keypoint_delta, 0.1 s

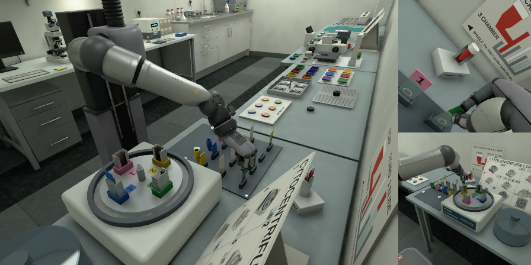R 104 422 488, 2 100 -3, 74 -4 -67, 0, tips 13 36 104, 14 45 105, 5 36 58, -8 34 52. Base. Camera 489, -3 52 85, 100 5 0

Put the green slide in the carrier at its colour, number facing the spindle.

R501481500496500502503500496t501508497i501493498m500500497r500500499 B500500500
